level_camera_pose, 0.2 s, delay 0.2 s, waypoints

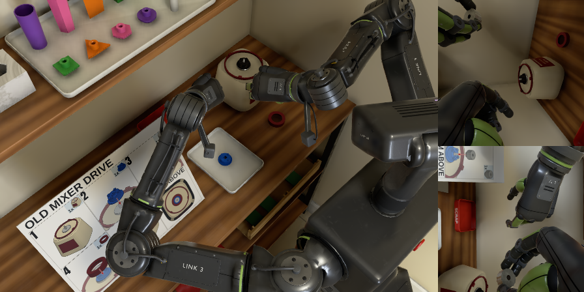R 124 791 675, 6 76 64, -99 -1 11, 16, tips 15 31 124, 23 62 125, 6 62 125, -10 43 56, -22 42 50. L -42 840 692, -40 73 56, -82 0 -58, 31, tips 15 -15 124, 15 -78 125, 6 -44 74, -10 -40 66, -21 -39 60. Base. Camera 1144, 1 84 55, 100 -1 0
R531698419506576564401499511016t500500500i500500500m500500500r500500500l500500500 L490710423460573556418500442031t500500500i500500500m500500500r500500500l500500500 B500500500

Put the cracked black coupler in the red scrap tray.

R531697418506576565401499511002t500514496i498491497m500492497l501500500 L490710422460573556419500442030t500499500r500501500 B501449426
